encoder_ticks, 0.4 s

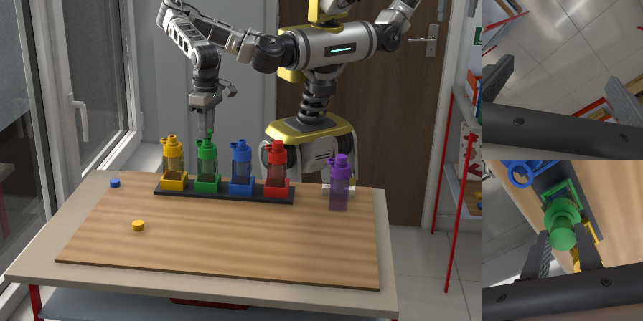R joints 59 133 -65 128 -73 79 -41, 173 -484 196, -1 0 -100, 61 -79 0, 29. L joints 9 138 25 104 -33 104 -151, 277 294 455, 0 0 -100, 0 100 0, 110. Torso joints 476. Base. Camera 1627 -1169 847, -80 43 -42, 48 88 0
2719,3563,1312,3500,1222,2947,1587,29,2155,3615,2338,3226,1671,3237,327,110,476,0,0,2048

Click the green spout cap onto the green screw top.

2716,3558,1294,3505,1208,2930,1592,19,2155,3615,2338,3226,1671,3237,327,110,476,0,0,2048
